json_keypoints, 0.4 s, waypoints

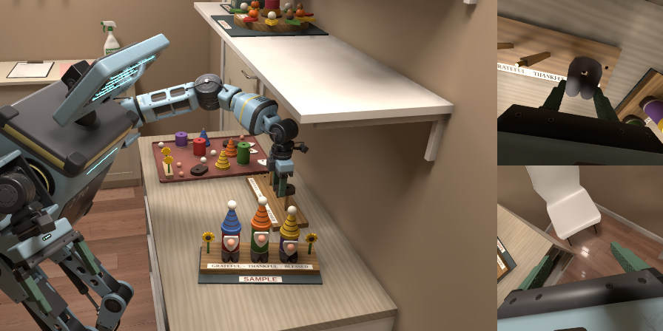R 367 -471 267, 55 -14 -82, -25 -97 0, 110. L 642 276 111, 0 0 -100, 50 -87 0, 51. Base. Camera 840 -1062 920, -20 86 -48, 97 25 5
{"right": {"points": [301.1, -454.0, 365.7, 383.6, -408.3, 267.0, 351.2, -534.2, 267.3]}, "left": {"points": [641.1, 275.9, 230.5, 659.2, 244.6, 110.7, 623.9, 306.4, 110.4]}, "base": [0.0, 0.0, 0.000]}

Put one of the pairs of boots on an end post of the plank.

{"right": {"points": [301.0, -454.1, 365.5, 383.5, -408.4, 266.9, 351.1, -534.3, 267.1]}, "left": {"points": [641.2, 276.3, 219.5, 657.1, 248.9, 99.7, 626.3, 302.7, 99.3]}, "base": [-0.1, 0.1, 0.000]}
